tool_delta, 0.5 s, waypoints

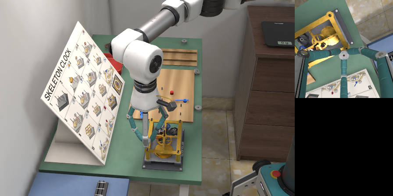R -17 852 813, 0 100 0, -89 0 -46, 18, tips 0 -14 198, 12 8 198, -15 9 199. Base. Camera 946, -1 65 76, 100 2 0

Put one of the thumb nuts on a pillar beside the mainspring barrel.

R510503508499500493485t499514495i477489490m525487489 B500500500
